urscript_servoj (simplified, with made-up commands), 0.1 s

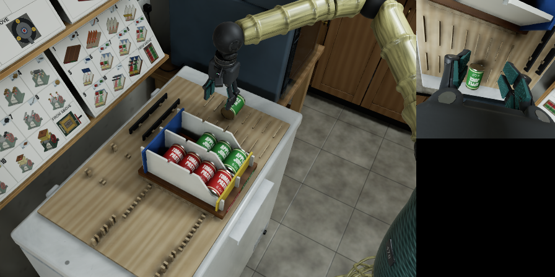R joints 139 68 42 109 -77 -83 -34, 662 -471 999, 4 -2 -100, 92 -39 4, 67. Torso joints 577. Camera 600 485 1884, 6 -66 -75, -99 -14 4
servoj([2.4273, 1.1925, 0.7401, 1.9040, -1.3429, -1.4458, -0.5938])
rq_move(102)
set_torso([0.577])

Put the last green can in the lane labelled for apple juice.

servoj([2.4444, 1.2826, 0.7154, 1.9069, -1.3841, -1.4930, -0.6534])
set_torso([0.576])
